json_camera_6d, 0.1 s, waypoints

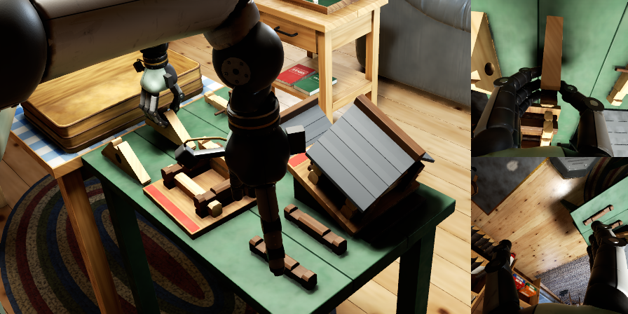R 37 83 790, 10 82 57, -16 -55 82, 126, tips 0 -75 145, 23 74 147, 0 74 147, -23 74 147. L -178 -105 1575, 9 82 57, 77 -42 48, 21, tips 0 20 144, 23 -18 147, 0 -19 147, -23 -19 146. Base. Camera 1680, -10 -82 -57
{"right": {"position": [0.037, 0.083, 0.790], "rotation": [-0.982, 0.173, -0.077, -0.161, -0.549, 0.820], "gripper": 0.126, "thumb": [0.000, -0.075, 0.145], "index": [0.023, 0.074, 0.147], "middle": [0.000, 0.074, 0.147], "ring": [-0.023, 0.074, 0.147]}, "left": {"position": [-0.178, -0.105, 1.575], "rotation": [-0.631, -0.396, 0.667, 0.770, -0.419, 0.481], "gripper": 0.021, "thumb": [0.000, 0.020, 0.144], "index": [0.023, -0.018, 0.147], "middle": [0.000, -0.019, 0.147], "ring": [-0.023, -0.019, 0.146]}, "base": [0.000, 0.000, 0.000]}

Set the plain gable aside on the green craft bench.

{"right": {"position": [0.036, 0.083, 0.789], "rotation": [-0.982, 0.175, -0.076, -0.161, -0.550, 0.819], "gripper": 0.126, "thumb": [0.000, -0.075, 0.145], "index": [0.023, 0.074, 0.147], "middle": [0.000, 0.074, 0.147], "ring": [-0.023, 0.074, 0.147]}, "left": {"position": [-0.178, -0.100, 1.580], "rotation": [-0.631, -0.394, 0.668, 0.770, -0.423, 0.478], "gripper": 0.007, "thumb": [0.000, 0.007, 0.139], "index": [0.023, -0.009, 0.144], "middle": [0.000, -0.011, 0.144], "ring": [-0.023, -0.011, 0.144]}, "base": [0.000, 0.000, 0.000]}
